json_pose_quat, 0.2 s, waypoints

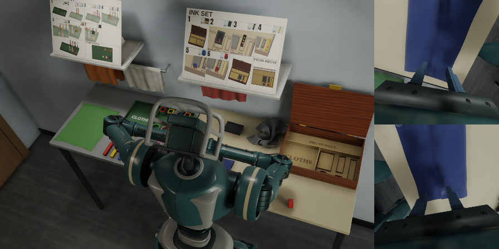R 306 45 49, 14 0 -99, 99 0 14, 46. L 306 189 48, 13 -1 -99, -99 0 -13, 47. Base. Camera -568 -419 1512, 56 36 -75, 39 -91 -15
{"right": {"position": [0.306, 0.045, 0.049], "rotation": [0.049, 0.707, 0.704, 0.047], "gripper": 0.046}, "left": {"position": [0.306, 0.189, 0.048], "rotation": [0.046, -0.706, 0.705, -0.050], "gripper": 0.047}, "base": [0.000, 0.000, 0.000]}

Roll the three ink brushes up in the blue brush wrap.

{"right": {"position": [0.327, 0.046, 0.052], "rotation": [0.023, 0.709, 0.704, 0.026], "gripper": 0.053}, "left": {"position": [0.326, 0.185, 0.052], "rotation": [0.024, -0.708, 0.706, -0.025], "gripper": 0.053}, "base": [0.000, 0.000, 0.001]}
